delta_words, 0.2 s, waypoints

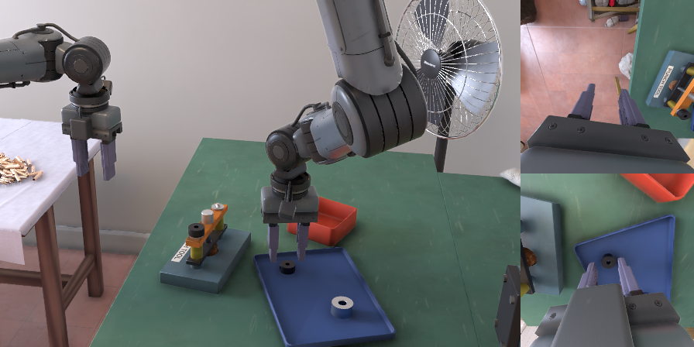R 65 660 1084, 0 100 0, 100 0 9, 40. L -289 549 1178, 0 100 0, 96 0 -29, 44. Base. Camera 702, 1 42 91, 100 -3 0

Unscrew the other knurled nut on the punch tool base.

R left 28 up 46 near 4 cw 35 L right 0 tipaway 0 B500500500
